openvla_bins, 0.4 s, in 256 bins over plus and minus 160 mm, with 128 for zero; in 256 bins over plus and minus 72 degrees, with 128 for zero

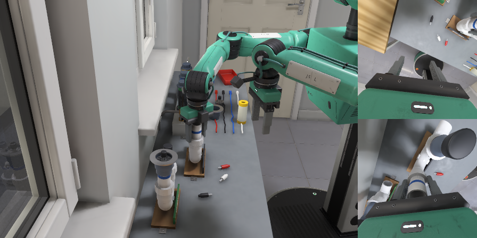R 60 60 1290, -1 87 49, 82 -27 51, 53. L 237 12 1054, 0 88 48, -19 -47 86, 70. Base. Camera 828, 1 -88 -48

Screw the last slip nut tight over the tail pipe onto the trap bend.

129 128 128 126 199 167 92 128 128 128 128 128 128 163 128 128 128
